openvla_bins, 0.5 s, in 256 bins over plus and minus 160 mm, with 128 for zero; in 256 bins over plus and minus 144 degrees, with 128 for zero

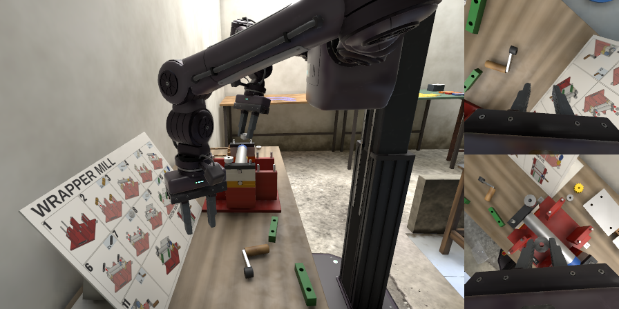R 43 -66 807, -21 97 9, -71 -22 67, 27. L -66 143 520, 4 94 34, -90 18 -39, 39. Base. Camera 440, -4 -94 -34

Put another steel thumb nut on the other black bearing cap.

128 128 129 128 128 128 29 128 127 129 128 128 128 90 115 35 128
